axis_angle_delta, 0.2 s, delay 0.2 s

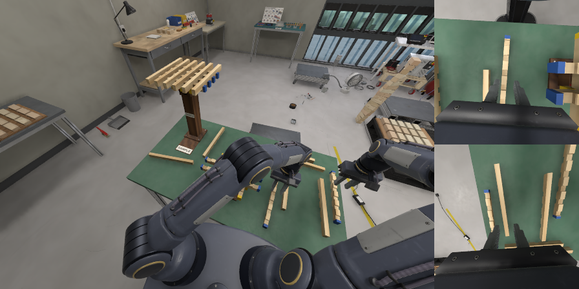R 421 -455 192, 0 0 -100, 21 98 0, 30. L 376 -206 120, -27 8 -96, 26 97 0, 30. Base. Camera 49 12 771, 64 13 -76, 20 -98 0

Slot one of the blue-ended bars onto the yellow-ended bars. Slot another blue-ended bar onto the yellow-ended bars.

right position: 0.0 0.0 0.0
left position: 0.0 -0.8 -6.5; rotation: 0.05 0.97 0.23 1.4
base: 0.0 0.0 0.0
